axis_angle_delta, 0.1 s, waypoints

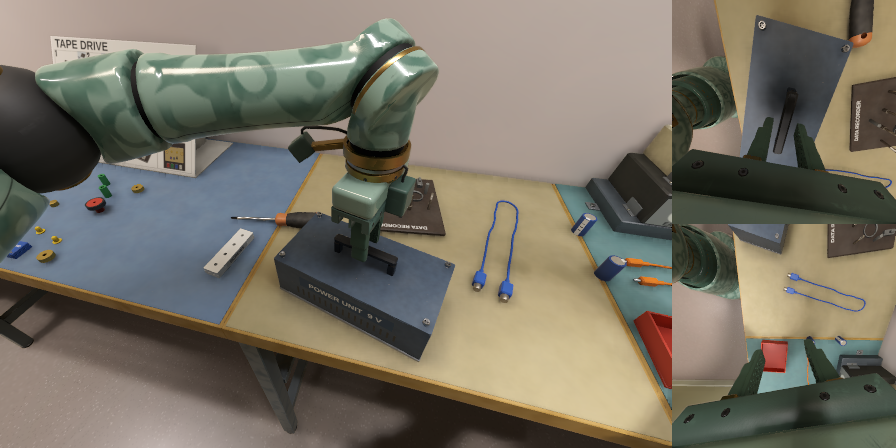R 438 -357 1126, 0 2 -100, 100 0 0, 55. L 477 -42 964, 0 0 -100, 87 -50 0, 30. Base. Head 0 43. Camera 204 0 1255, 73 0 -68, 0 -100 0

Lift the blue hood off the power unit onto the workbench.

right position: 0.0 0.0 0.0
left position: 0.0 0.0 -1.8; rotation: -0.09 -0.96 0.28 0.1
base: 0.0 0.0 0.0
head: -0.6 0.2
